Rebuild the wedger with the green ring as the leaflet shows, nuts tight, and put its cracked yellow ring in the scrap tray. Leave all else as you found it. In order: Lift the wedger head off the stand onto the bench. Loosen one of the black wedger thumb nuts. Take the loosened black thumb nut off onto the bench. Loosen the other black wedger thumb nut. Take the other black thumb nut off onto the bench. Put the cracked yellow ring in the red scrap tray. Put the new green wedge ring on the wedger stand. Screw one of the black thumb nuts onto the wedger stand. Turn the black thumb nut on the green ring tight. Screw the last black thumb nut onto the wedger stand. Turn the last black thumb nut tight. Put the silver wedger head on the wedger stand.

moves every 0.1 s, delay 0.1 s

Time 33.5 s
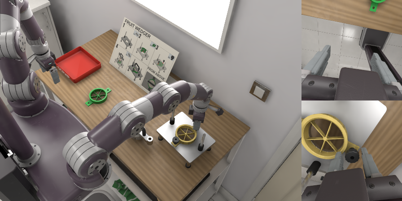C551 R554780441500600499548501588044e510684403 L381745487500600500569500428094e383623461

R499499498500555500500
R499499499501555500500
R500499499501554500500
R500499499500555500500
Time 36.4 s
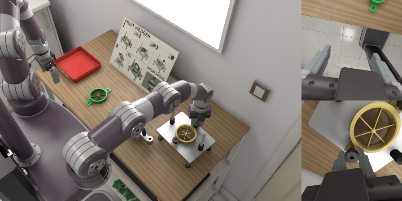C551 R554780441500600500400500497031e511684403 L381745487500600500569500428094e383623461

R499499499500478500500
R499499499500456500500
R499499499500446500500
R499499499500445500500
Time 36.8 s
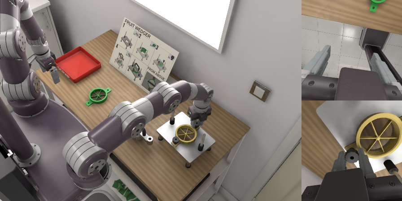C551 R554780441500600500414500449031e511684403 L381745487500600500569500428094e383623461

R499499498500445500500
R499499498500445500500
R499499498500445500500
R499499498499445500500
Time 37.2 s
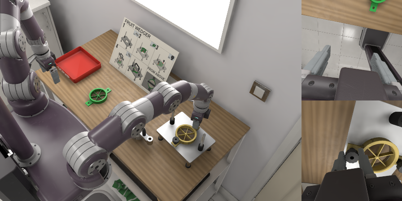C551 R554780441500600501477501403031e511683403 L381746487500600500569500428094e383623461

R499499498499445500500
R499499498499445500500
R499499498499446500500
R499499498499445500500
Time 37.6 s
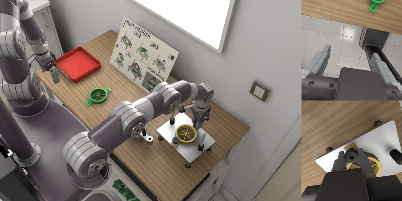C551 R554780441499600500553501415031e511684403 L381745487500600500569500428094e383623461

R499499498499445500500
R499499497499445500500
R499499497499445499500
R499499497499445499500
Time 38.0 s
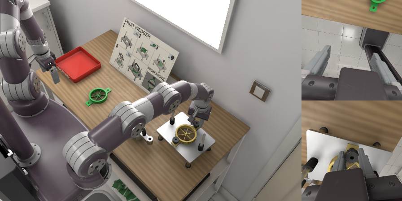C551 R554780442499600500598501478031e511684403 L381746487500600500569500428094e383623461

R499499497499444499500
R499499497499445499500
R500499497499445499500
R500499497499445499500
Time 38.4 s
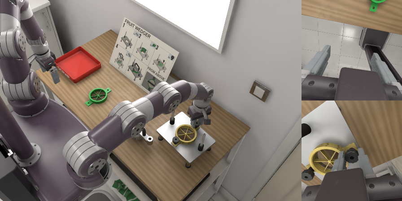C551 R554780441500600500584501555031e510684403 L381746487500600500569500428094e383623461

R500499498499444499500
R500499498499444499500
R500499498500445500500
R500499498500445500500
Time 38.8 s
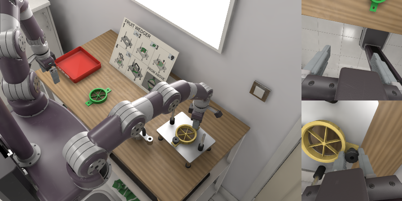C551 R554780441500600500519500598031e510684403 L381745487500600500569500428094e383623461

R500499498500445500500
R500499498500448500514
R500499498500468499500
R500499498500487499500
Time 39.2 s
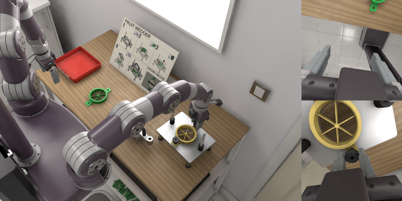C551 R554780441501600500453500588045e510683403 L381746487500600500569500428094e383623461

R500499499500498500500
hold
hold
hold
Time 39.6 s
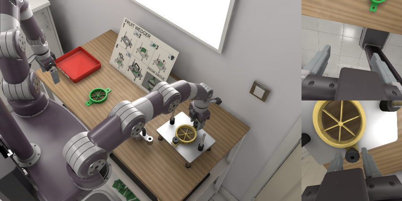C551 R554780441501600500451500587045e510683403 L381745487500600500569500428094e383623461

R499499498500522500500
R499499498500544500500
R499499499500554500500
R499499499500555500500
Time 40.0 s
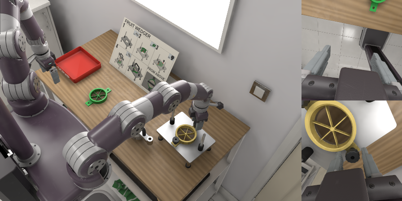C551 R554780441500600500500500600045e510684403 L381745487500600500569500428094e383623461

R499499499500555500500
R500499499500555500500
R500499499500555500500
R499499498501555499500
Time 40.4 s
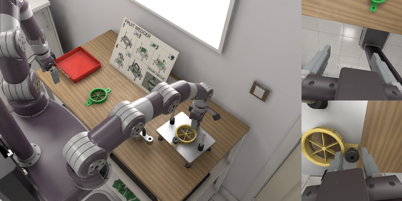C551 R554780441500600499578501562045e510685403 L381745487500600500569500428094e383623461

R499499498501555499500
R499499499500554500500
R500499499500555500500
R500499499500555500500
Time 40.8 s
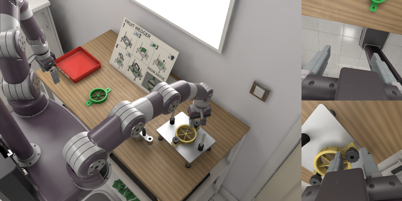C551 R554780441500600499599500487045e510684403 L381745487500600500569500428094e383623461

R499499499501555500500
R499499498501555500500
R499499498501555500500
R500499499500555500500
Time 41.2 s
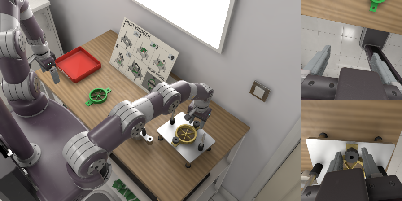C551 R554780441500600500567500426045e510684403 L381745487500600500569500428094e383623461

R500499499500554500500
R499499499501554500500
R499499499501555500500e502496501 Le500500500
R499499499501555500500
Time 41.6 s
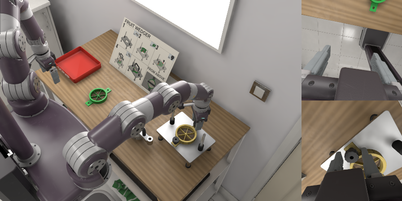C551 R554780441499600500485500401045e511684403 L381745487500600500569500428094e383623461

R499499498500555500500
R500498499500555500500
R500499499501554500500
R500499499501555499500
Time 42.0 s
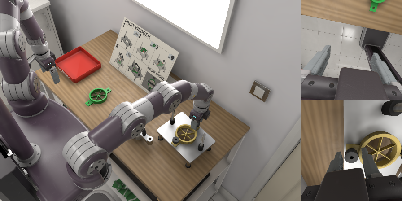C551 R554780441499600501425500434045e511683403 L381745487500600500569500428094e383623461

R500499499500555499500
R499500499500551500500
R499500499501532500500
R499499498500513500500
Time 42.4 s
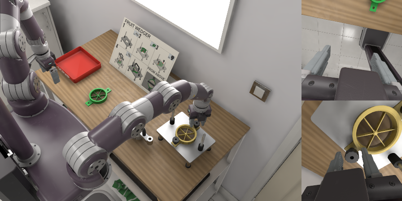C551 R554780441500600501400500497045e511683403 L381745487500600500569500428094e383623461

R500498498500502500500
R500499499500499500460
R500499499500499500460
R499499499500500500460
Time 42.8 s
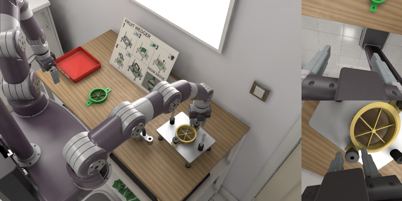C551 R554780441500600500400500497030e511683403 L381745487500600500569500428094e383623461

R499499499500500500490
R499499499500500500490
R499499499500500500490
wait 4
R499499499500478500500
R499499499500456500500
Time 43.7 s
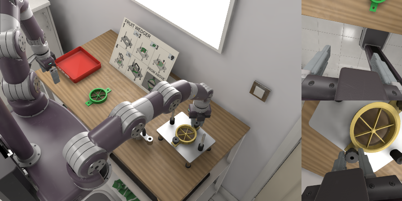C551 R554780441500600500401500486030e511683403 L381745487500600500569500428094e383623461

R499499499500446500500
R499499499500445500500
R499499499500445500500
R499499499500444500500
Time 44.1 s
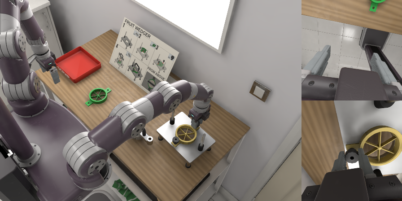C551 R554780441500600501449501414030e511683403 L381745487500600500569500428094e383623461

R499499498499445500500
R499499498499446500500
R498499498499445500500
R498499498499444500500
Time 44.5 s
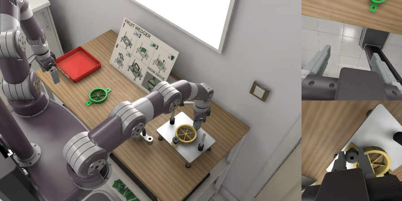C551 R554780441500600501526501403030e511683403 L381745487500600500569500428094e383623461

R498499498499445500500
R499499498499445500500
R499499497499445500500
R499499497499445500500
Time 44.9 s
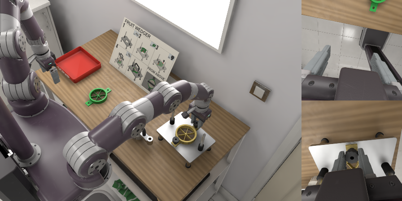C551 R554780442499600501582501443030e511683403 L381745487500600500569500428094e383623461

R499499497498445500500
R499499497499445499500
R499499497499445499500
R499499497499445499500
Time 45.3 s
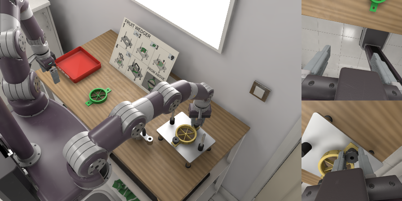C551 R554780442499600500596501528030e511684403 L381746487500600500569500428094e383623461

R500499497499445499500
R500499497499445499500
R500499497499445499500
R500499498500445499500
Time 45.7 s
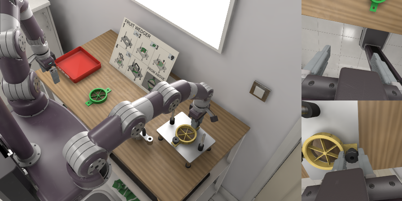C551 R554780441500600500556500583030e510683403 L381746487500600500569500428094e383623461

R500499498500444499500
R500499498500445499500
R500499498500445500500
R500499498500448500514
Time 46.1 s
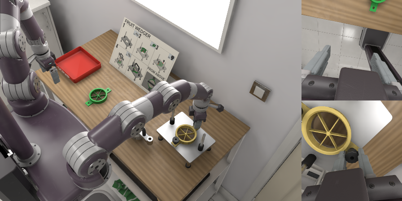C551 R554780441500600500470500595032e510683403 L381746487500600500569500428094e383623461

R500499498500468499500
R500499499500487499500
R500499499500498500500
hold
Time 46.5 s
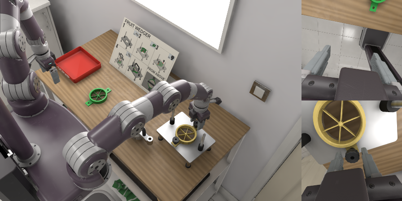C551 R554780441501600500451500587044e510683403 L381745487500600500569500428094e383623461

hold
hold
R499499499500522500500
R499499499500544500500
R500499499500554500500
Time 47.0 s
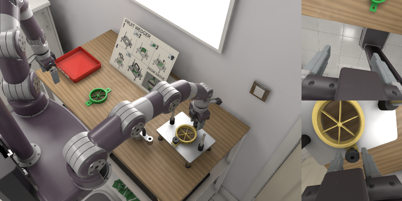C551 R554780441500600500480500598044e510683403 L381745487500600500569500428094e383623461

R500499498501556499500
R499499498501556499500
R499499499500555500500
R499499499500555501500
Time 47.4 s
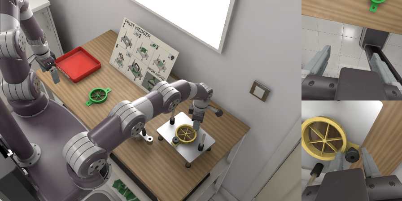C551 R554780441501600500548500588044e510683403 L381745487500600500569500428094e383623461

R500499499500555500500
R500499498500555500500
R499499498500555500500
R499499499501555500500
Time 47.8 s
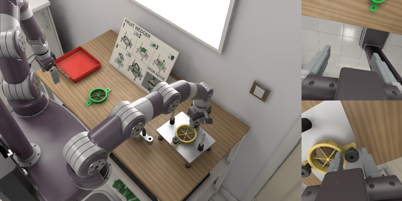C551 R554780441500600499599501517044e510684403 L381745487500600500569500428094e383623461

R499499499501554500500
R499499499500555500500
R499499499500556500500
R500499499501555500500
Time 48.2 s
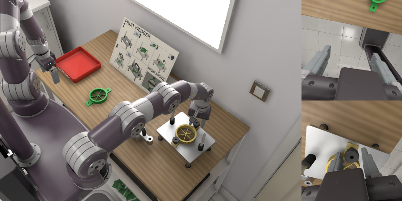C551 R554780441499600499587500450044e510684403 L381745487500600500569500428094e383623461

R500499498501555500500
R499499498500554500500
R499499499500554500500
R499499499500555500500
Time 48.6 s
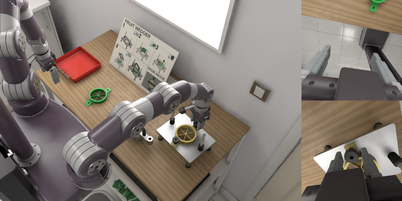C551 R554780441499600500524500403044e511684403 L381745487500600500569500428094e383623461

R500499499501555500500
R500499499501555500500
R500499499500555500500
R499499498500555500500
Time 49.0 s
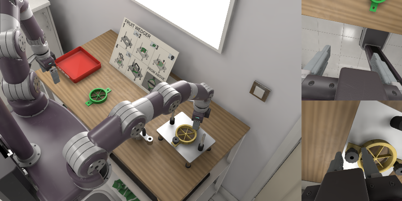C551 R554780441499600500439500421044e511684403 L381745487500600500569500428094e383623461

R499499499500554499500
R499499499501555499500
R499499499501555500500
R500499499501555500500
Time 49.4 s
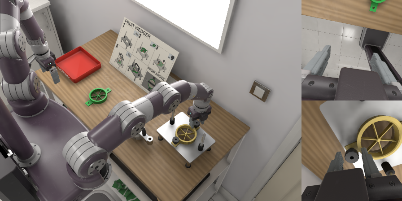C551 R553780441500600501401500488044e510683403 L381745487500600500569500428094e383623461

R500499499500551500500
R500499498500533500500
hold
R499499499500502500500
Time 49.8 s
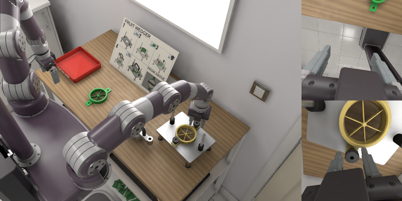C551 R554780441500600501407500536044e510683403 L381745487500600500569500428094e383623461

R499499499500500500460
R500499499500500499460
R500499499500500500469
hold
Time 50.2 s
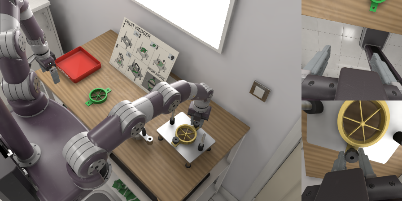C551 R554780441500600500407500537031e510683403 L381745487500600500569500428094e383623461

hold
hold
R500499499500477499500
R500499499500455499500
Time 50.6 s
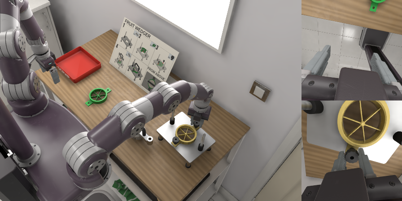C551 R554780441500600500403500525031e510683403 L381745487500600500569500428094e383623461

R500499499500446500500
R499499499500446500500
R499499499500445500500
R499499499500445500500
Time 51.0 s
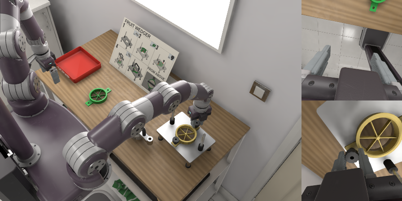C551 R554780441500600501420500440031e510683403 L381745487500600500569500428094e383623461

R499499498500446500500
R499499498500445500500
R499499498499445500500e501499502 Le500500500
R499499498499445500500
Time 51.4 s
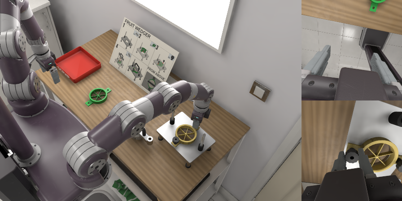C551 R554780441499600501486500401031e511683403 L381745487500600500569500428094e383623461

R499499498500445500500
R499499498499445500500
R499499498499445500500
R499499498499445500500
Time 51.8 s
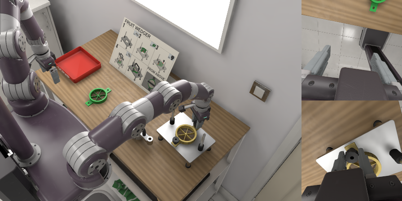C551 R554780441499600500553501415031e511683403 L381745487500600500569500428094e383623461

R499499498499444500500
R499499497499445500500
R499499497499445499500
R499499497499445499500
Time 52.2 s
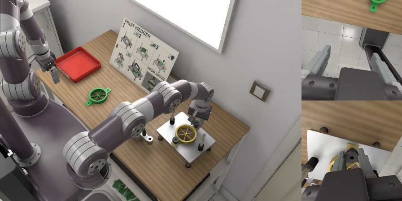C551 R554780442499600500598501479031e511683403 L381746487500600500569500428094e383623461

R499499497499445499500
R499498497499445499500
R500498497499444499500
R500498497499445499500
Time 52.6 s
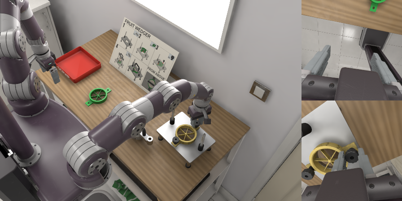C551 R554780441500600500577500564031e511683403 L381746487500600500569500428094e383623461

R500497497500446499500
R500497498500445500500
R500497498500445500500
R500496498500446499500
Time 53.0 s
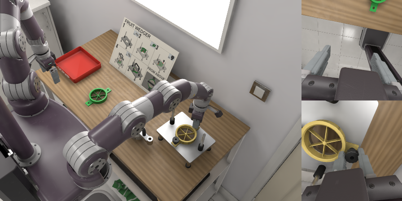C551 R554779441500600500518500598031e511682403 L381745487500600500569500428094e383623461

R500497498500445499500
R500498499499448500500
R500499498499467500500
R500500498500488500500
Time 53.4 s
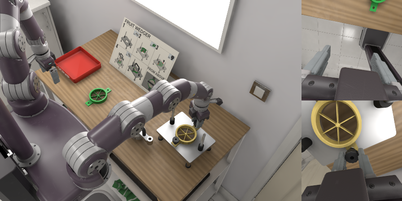C551 R554779441501600500452501588031e510682403 L381746487500600500569500428094e383623461

hold
hold
R499489500500504500500
R496479503500509500500
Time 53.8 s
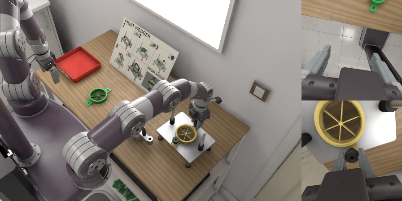C551 R554778441501600500453500588031e510681403 L381746487500600500569500428094e383623461

R488477513500522500500
R478482523500534500500
R470489533500541500500
R464495538500541500500
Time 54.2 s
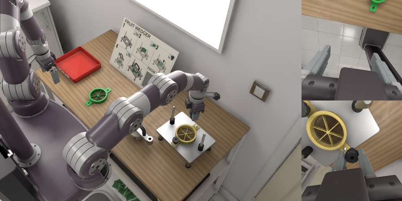C551 R546770450501600500494501600031e505675408 L381745487500600500569500428094e383623461

R459499538501541500500
R456500536501540500500
R454500528501541500500
R454501520501542501500
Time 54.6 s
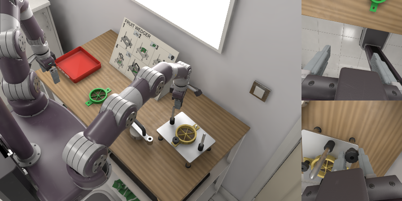C551 R528771466501600499551501586031e495677417 L381746487500600500569500428094e383623461

R456505514501542501500
R458512510501542501500
R461520508501543500500
R466528506501542500500
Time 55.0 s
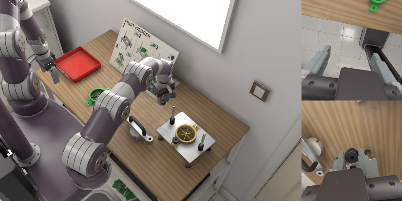C551 R509777472501600499594500534031e486677421 L381746487500600500569500428094e383623461

R470536504501542501500
R475540503501542501500
R482539501501538500500
R487536500501533500500
